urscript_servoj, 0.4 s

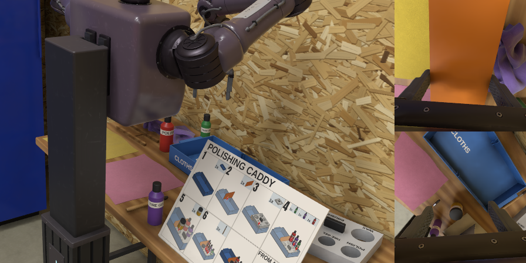R joints 118 5 -105 103 -72 24 139, 392 48 320, 0 -1 -100, 75 -66 0, 91. L joints 98 76 -121 95 -66 0 15, 423 454 142, 1 0 -100, 100 -4 1, 93. Torso joints 886. Base. Camera -707 -1033 846, 64 66 -39, 74 -67 8
servoj([2.0587, 0.0920, -1.8375, 1.7927, -1.2511, 0.4267, 2.4208]) # right
rq_move(43) # right
servoj([1.7170, 1.3320, -2.1118, 1.6501, -1.1543, -0.0026, 0.2667]) # left
rq_move(39) # left
set_torso([0.886])
set_base([0.000, 0.000, 0.0000])

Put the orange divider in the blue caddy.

servoj([2.0496, 0.0514, -1.8378, 1.7396, -1.2500, 0.4261, 2.4189]) # right
rq_move(59) # right
servoj([1.7914, 1.5444, -2.0433, 1.8902, -1.1676, -0.0914, 0.2146]) # left
rq_move(62) # left
